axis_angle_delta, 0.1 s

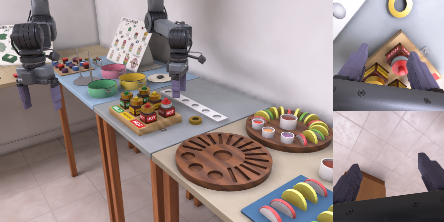R 546 -275 196, 5 0 -100, 50 87 3, 94. L 411 217 121, -1 0 -100, 79 -61 -1, 66. Base. Camera 1512 -165 573, -87 26 -42, 30 95 -3

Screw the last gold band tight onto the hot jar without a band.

right position: 0.0 0.0 0.0
left position: 2.6 2.4 -0.9; rotation: 0.02 -0.02 1.00 25.0
base: 0.0 0.0 0.0
